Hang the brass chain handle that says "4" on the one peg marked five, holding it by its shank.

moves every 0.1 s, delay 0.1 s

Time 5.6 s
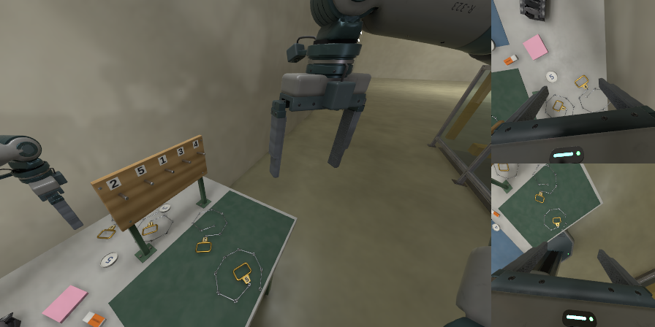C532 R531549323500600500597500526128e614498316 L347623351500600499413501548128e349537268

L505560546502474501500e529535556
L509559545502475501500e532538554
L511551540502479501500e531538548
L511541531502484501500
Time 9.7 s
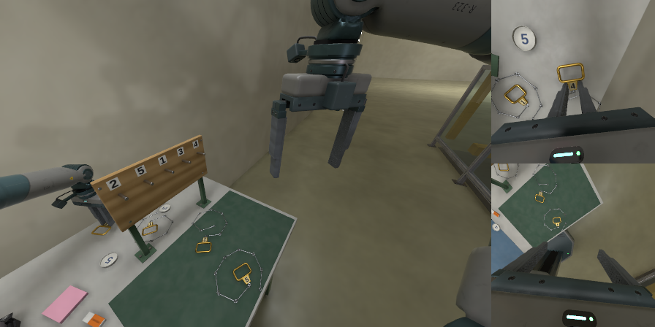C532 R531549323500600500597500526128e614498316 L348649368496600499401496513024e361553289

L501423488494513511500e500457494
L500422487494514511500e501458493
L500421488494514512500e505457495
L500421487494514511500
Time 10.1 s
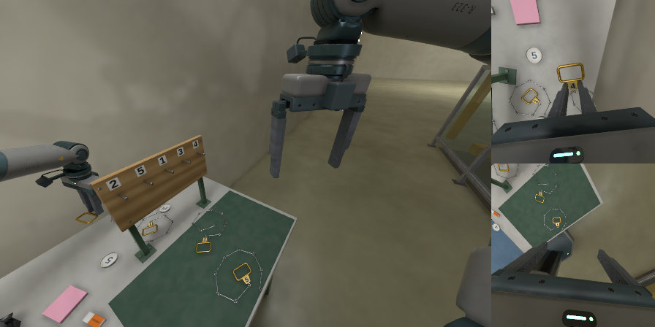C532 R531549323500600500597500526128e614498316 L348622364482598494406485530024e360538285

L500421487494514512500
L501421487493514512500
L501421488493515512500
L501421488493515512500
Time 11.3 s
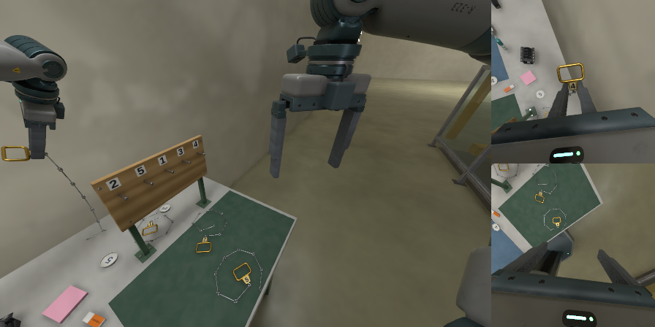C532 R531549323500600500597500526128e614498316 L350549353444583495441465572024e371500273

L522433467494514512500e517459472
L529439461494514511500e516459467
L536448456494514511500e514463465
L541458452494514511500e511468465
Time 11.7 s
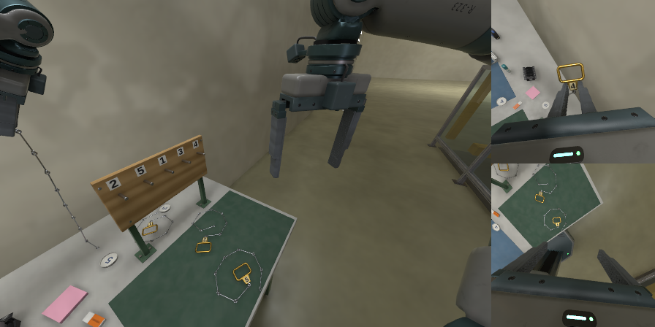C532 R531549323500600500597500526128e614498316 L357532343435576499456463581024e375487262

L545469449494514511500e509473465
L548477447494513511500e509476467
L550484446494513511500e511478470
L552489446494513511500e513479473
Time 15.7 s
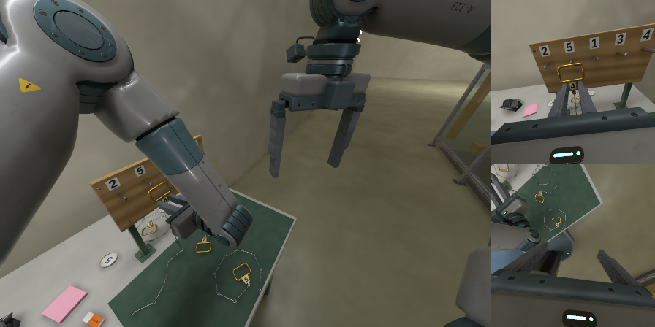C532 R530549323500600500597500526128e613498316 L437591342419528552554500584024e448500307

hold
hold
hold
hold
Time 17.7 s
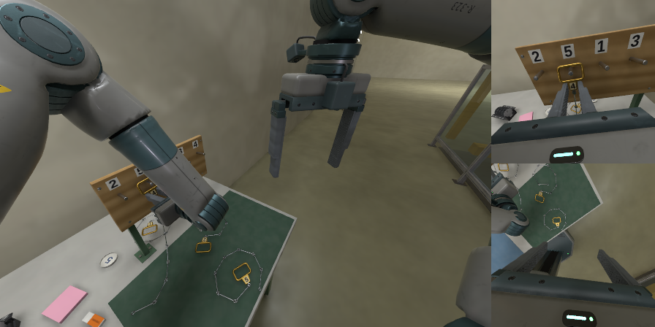C532 R531549323500600500597500526128e613498316 L423593352419528552554500584024e436501308

L497502500
L499501499500500500500
L499501499
hold
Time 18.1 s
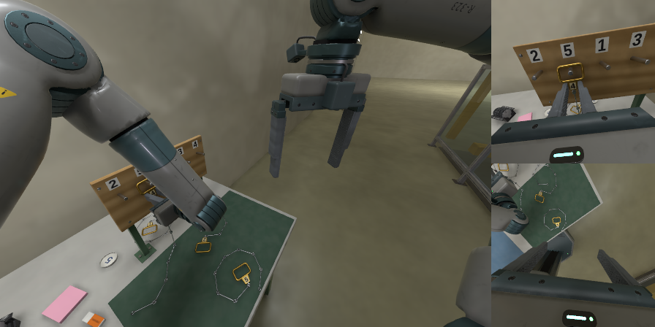C532 R531549323500600500597500526128e613498316 L423594352419527552554500584024e436502308

hold
hold
hold
hold
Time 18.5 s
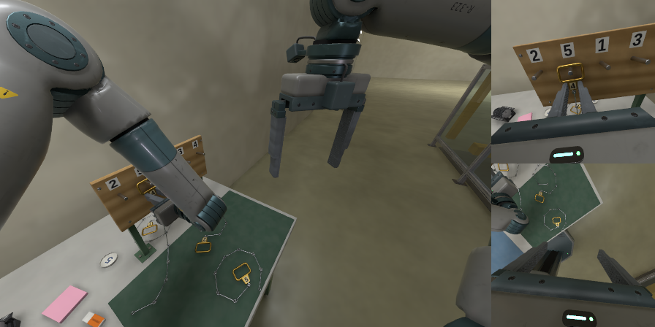C532 R531549323500600500597500526128e613498316 L423594352419527552554500584024e436502308

hold
hold
hold
hold
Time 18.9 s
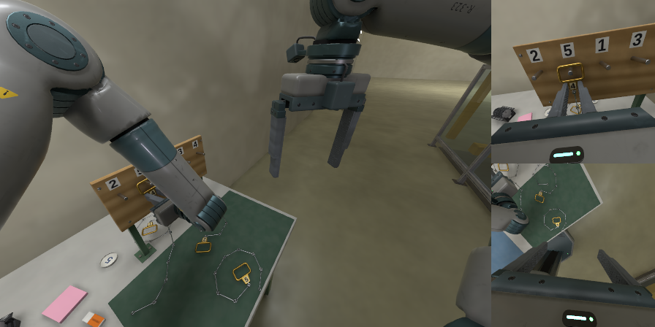C532 R531549323500600500597500526128e613498316 L423594352419527552554500584024e436502308

L500501498499500499532
hold
hold
L499499498500500500500
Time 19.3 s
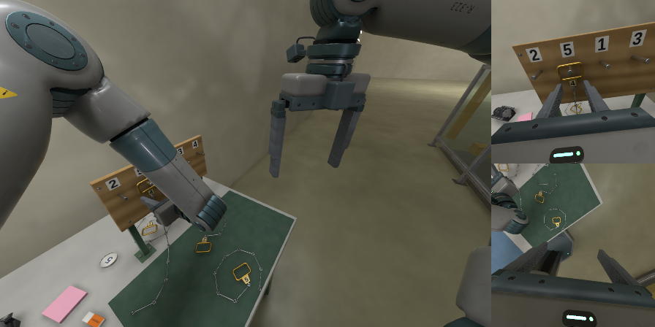C532 R531549323500600500597500526128e613498316 L423594352419528551554500584056e436502308

L501498497
L509495492
L521492485
L537487475e530491495
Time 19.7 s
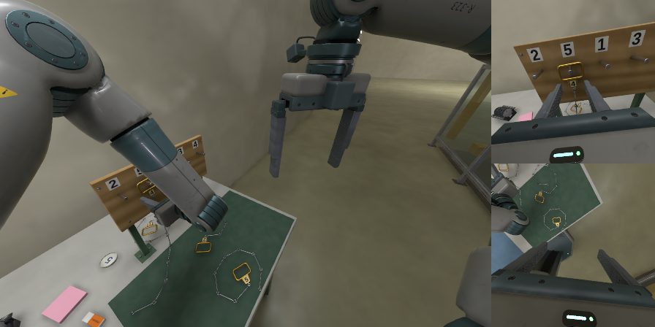C532 R531549323500600500597500526128e613498316 L426593350419527552554500584056e438501308

L548483468
L551482466
L545484469
L529489478
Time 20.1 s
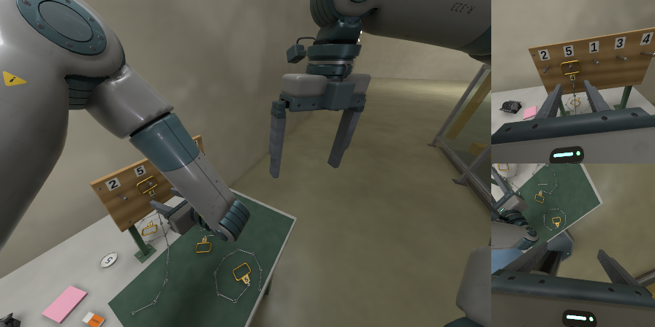C532 R531549323500600500597500526128e613498316 L440588341419527552554500584056e449498305

L514494488
hold
hold
hold
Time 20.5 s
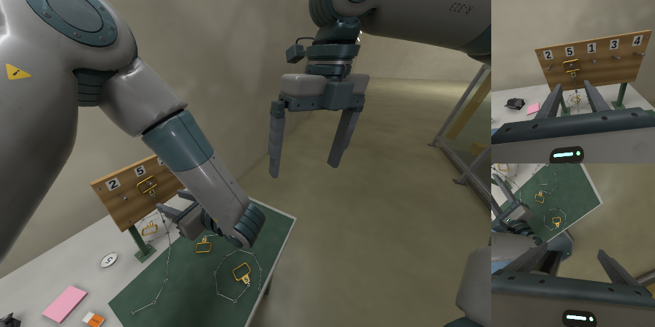C532 R530549323500600500597500526128e613498316 L444587339419527552554500584056e453497304

hold
hold
hold
hold
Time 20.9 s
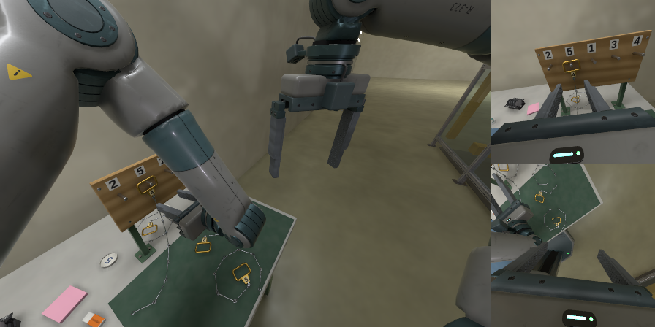C532 R530549323500600500597500526128e613498316 L444587339419527552554500584056e453497304

hold
hold
hold
hold
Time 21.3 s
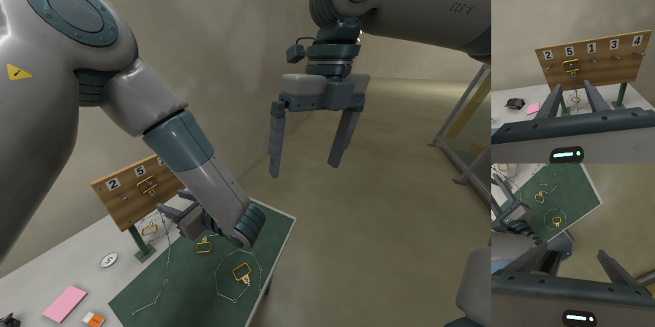C532 R530549323500600500597500526128e613498316 L444587339419527552554500584056e453497304

hold
hold
hold
hold
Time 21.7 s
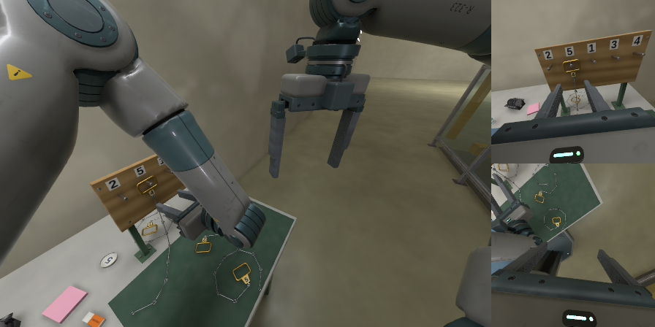C532 R530549323500600500597500526128e613498316 L444587339419527552554500584056e453497304

hold
hold
hold
hold
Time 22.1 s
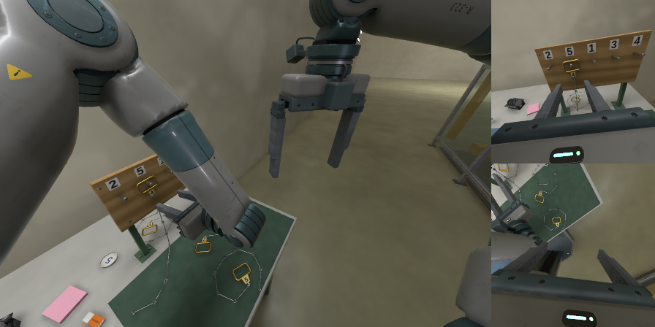C532 R530549323500600500597500526128e613498316 L444587339419527552554500584056e453497304

hold
hold
hold
hold
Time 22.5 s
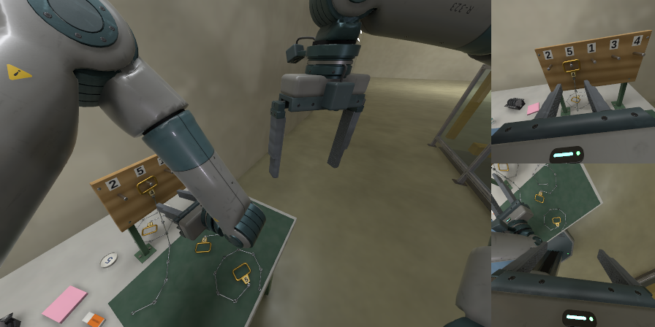C532 R530549323500600500597500526128e613498316 L444587339419527552554500584056e453497304

done
